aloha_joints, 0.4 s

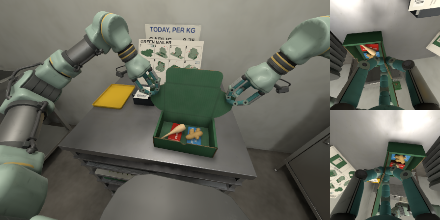R joints 124 44 -112 99 -75 76 53, 512 -149 1030, 12 45 -89, -90 43 10, 0, tips 0 -9 146, 6 3 145, -4 5 146. L joints 92 42 -63 99 -112 111 51, 514 144 1030, 11 -45 -88, 90 43 -10, 0, tips 0 8 146, 5 -3 146, -4 -5 145. Torso joints 259. Base. Head 11 41. Camera 108 17 1302, 73 15 -66, 20 -98 0
[1.611, 0.738, -1.103, 1.720, -1.948, 1.934, 0.890, 0.00, 0.000, 0.008, 0.146, 0.005, -0.003, 0.146, -0.004, -0.005, 0.145, 2.168, 0.768, -1.953, 1.731, -1.311, 1.327, 0.923, 0.00, 0.000, -0.009, 0.146, 0.006, 0.003, 0.145, -0.004, 0.005, 0.146, 0.259, 0.000, 0.000, 0.000, 0.200, 0.722]

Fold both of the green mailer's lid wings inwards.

[1.632, 0.727, -1.093, 1.929, -2.125, 1.967, 1.428, 0.30, 0.000, -0.022, 0.123, -0.029, 0.017, 0.110, 0.028, 0.016, 0.110, 2.299, 0.746, -2.036, 1.948, -1.480, 1.185, 1.601, 0.29, 0.000, 0.020, 0.124, -0.028, -0.016, 0.111, 0.028, -0.016, 0.111, 0.260, 0.000, 0.000, 0.000, 0.199, 0.722]
